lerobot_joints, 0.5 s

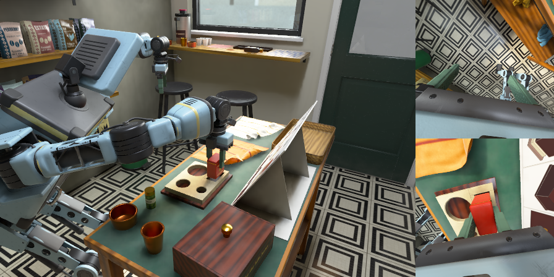R joints 142 7 -100 55 -73 92 -13, 645 -54 83, 1 0 -100, 87 -50 0, 37. L joints 43 122 11 106 126 -97 20, 391 453 214, 0 0 -100, 0 -100 0, 110. Torso joints 250. Base. Camera 611 -925 606, 0 90 -44, 100 0 1
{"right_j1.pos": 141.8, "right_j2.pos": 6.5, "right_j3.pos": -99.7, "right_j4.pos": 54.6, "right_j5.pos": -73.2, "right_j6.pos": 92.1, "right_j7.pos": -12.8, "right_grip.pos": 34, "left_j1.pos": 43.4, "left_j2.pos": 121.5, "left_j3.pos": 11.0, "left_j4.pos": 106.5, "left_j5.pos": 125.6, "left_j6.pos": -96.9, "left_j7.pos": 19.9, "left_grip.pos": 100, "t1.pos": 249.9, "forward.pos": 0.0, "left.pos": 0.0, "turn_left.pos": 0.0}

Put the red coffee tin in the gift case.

{"right_j1.pos": 141.3, "right_j2.pos": 7.1, "right_j3.pos": -99.9, "right_j4.pos": 55.8, "right_j5.pos": -73.5, "right_j6.pos": 91.4, "right_j7.pos": -12.7, "right_grip.pos": 25, "left_j1.pos": 43.4, "left_j2.pos": 121.5, "left_j3.pos": 11.0, "left_j4.pos": 106.5, "left_j5.pos": 125.6, "left_j6.pos": -96.9, "left_j7.pos": 19.9, "left_grip.pos": 100, "t1.pos": 249.9, "forward.pos": 0.0, "left.pos": 0.1, "turn_left.pos": 0.0}
